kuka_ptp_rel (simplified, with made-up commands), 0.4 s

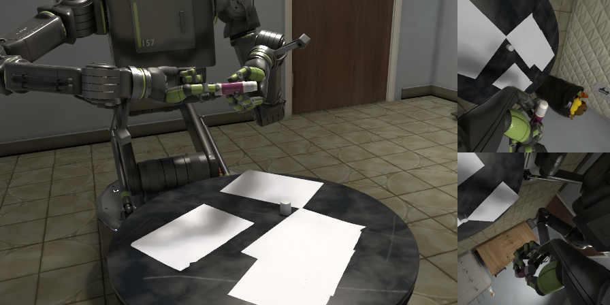R joints 70 41 -81 94 154 -51 165, 461 26 675, 37 93 6, -86 36 -36, 14, tips 15 32 124, 23 62 125, 6 61 125, -10 40 63, -21 39 57. L joints 12 12 -8 132 42 -77 148, 468 67 674, 56 -81 19, -33 -1 94, 15, tips 16 -31 124, 24 -61 126, 5 -60 125, -10 -43 56, -22 -42 51. Torso joints 62. Camera 1306 -210 869, -89 28 -35, 31 95 -5

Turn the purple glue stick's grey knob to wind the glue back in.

R: PTP_REL {A1 12.80, A2 4.08, A3 -10.86, A4 14.88, A5 -31.12, A6 18.19, A7 0.68}
R: GRIP(0.0)
R: SET_ring({ring_x 0.1, ring_y -0.1, ring_z -3.9})
R: SET_little({little_x 0.4, little_y 1.6, little_z -3.3})
L: GRIP(0.3)
L: SET_thumb({thumb_x -1.4, thumb_y 0.6, thumb_z -0.1})
